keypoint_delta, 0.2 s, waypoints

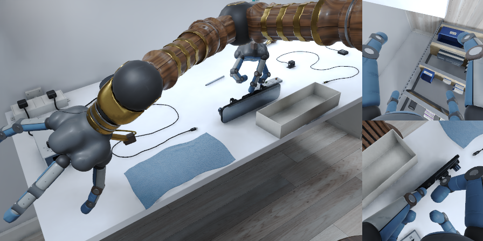R 214 623 1088, -8 84 -53, -63 37 68, 14, tips 0 0 179, 34 0 132, 0 34 132, -34 0 132. L -307 431 473, -76 64 1, 64 76 -16, 195, tips 0 110 179, 110 0 179, 0 -110 179, -110 0 179. Camera 712, -5 57 82, 100 8 0

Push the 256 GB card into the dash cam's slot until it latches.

R500495500503498497497501503t500501499i500500501m500500500r500500500 L500500500
